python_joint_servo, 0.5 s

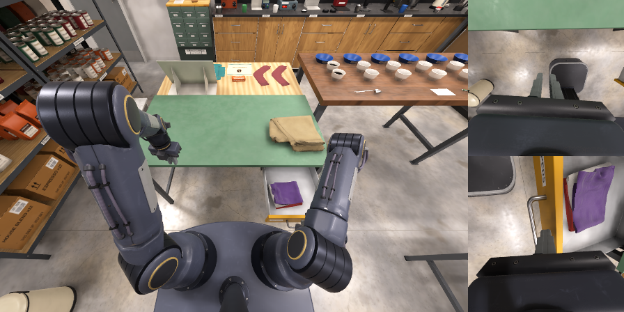R joints 24 72 -46 138 -43 -67 -91, 216 -347 765, 37 2 -93, 93 -1 37, 0. L joints -33 35 -53 108 11 45 -27, 432 278 992, 0 0 -100, -10 -99 0, 14. Torso joints 587. Base. Head 0 55. Camera 45 -1 1590, 57 0 -82, 0 -100 0
right.servo_j([0.421, 1.256, -0.807, 2.407, -0.745, -1.174, -1.590])
right.gripper.move(0.000)
left.servo_j([-0.574, 0.603, -0.929, 1.880, 0.189, 0.784, -0.472])
left.gripper.move(0.014)
torso.move(0.587)
base.move(0.000, 0.000, 0.000)
head.move(0.000, 0.960)

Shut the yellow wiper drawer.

right.servo_j([0.427, 1.263, -0.786, 2.397, -0.719, -1.209, -1.606])
